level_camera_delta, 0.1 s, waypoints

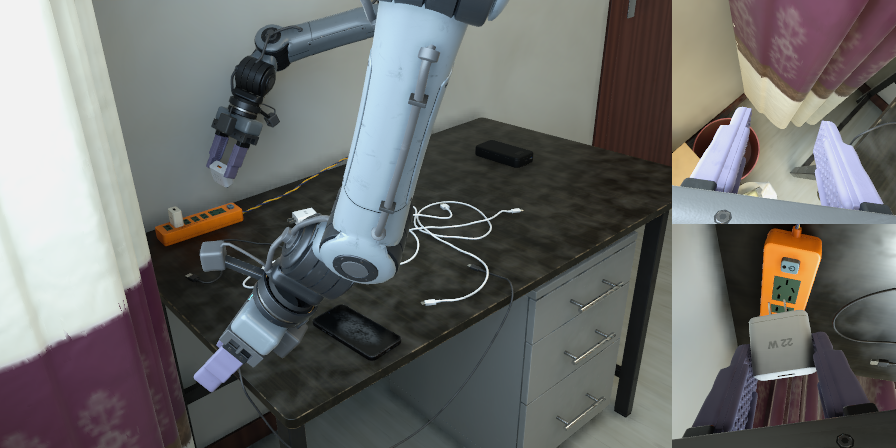R -279 499 1292, -43 87 -23, 76 22 -61, 44. L -167 474 602, -64 74 18, 28 0 96, 50. Base. Camera 1380, -3 45 89, 100 7 0

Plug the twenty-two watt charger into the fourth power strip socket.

R473493486474518506490 L500500500500499500500 B500500500
